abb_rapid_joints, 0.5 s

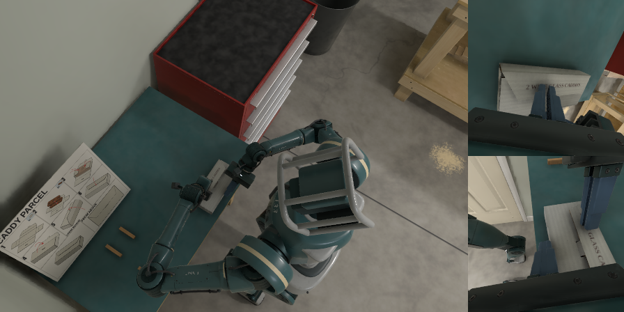R joints 29 38 -60 120 -115 57 -42, 320 11 47, 0 72 -69, 97 15 16, 0. L joints 68 45 -91 116 -106 53 80, 394 57 62, 9 -49 -87, 15 -85 50, 5. Torso joints 402. Base. Camera 72 446 1491, 21 -36 -91, -76 -64 8
T_ROB_R: MoveAbsJ [29.0,37.8,-59.9,120.0,-115.0,57.3,-42.1], vmax, fine, tool0;
T_ROB_R: g_MoveTo 0.0;
T_ROB_L: MoveAbsJ [68.3,45.2,-90.9,115.7,-106.2,52.7,80.1], vmax, fine, tool0;
T_ROB_L: g_MoveTo 5.0;
Set_torso [401.8];
Set_base [0.0,0.0,0.0];

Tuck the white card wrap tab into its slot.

T_ROB_R: MoveAbsJ [29.9,37.1,-59.6,118.4,-113.6,57.6,-43.2], vmax, fine, tool0;
T_ROB_L: MoveAbsJ [67.0,45.0,-91.4,115.4,-107.8,51.7,80.3], vmax, fine, tool0;
T_ROB_L: g_MoveTo 7.5;
Set_base [-0.2,-0.2,0.0];
